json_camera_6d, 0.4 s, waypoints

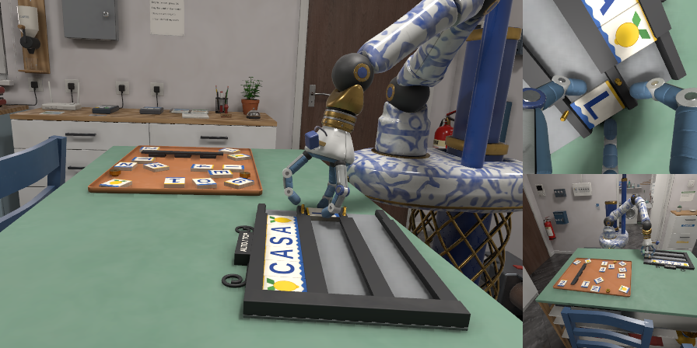R 97 61 750, -27 96 7, -45 -19 87, 58, tips 0 -39 141, 30 17 138, -33 20 140. Base. Camera 259, 4 -97 -24
{"arm": {"position": [0.097, 0.061, 0.750], "rotation": [-0.849, -0.201, -0.488, -0.454, -0.195, 0.870], "gripper": 0.058, "thumb": [0.000, -0.039, 0.141], "index": [0.030, 0.017, 0.138], "middle": [-0.033, 0.020, 0.140]}, "base": [0.000, 0.000, 0.000]}

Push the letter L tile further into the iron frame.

{"arm": {"position": [0.096, 0.070, 0.702], "rotation": [-0.849, -0.199, -0.489, -0.457, -0.184, 0.870], "gripper": 0.062, "thumb": [0.000, -0.040, 0.141], "index": [0.033, 0.019, 0.140], "middle": [-0.033, 0.020, 0.141]}, "base": [0.000, 0.000, 0.001]}
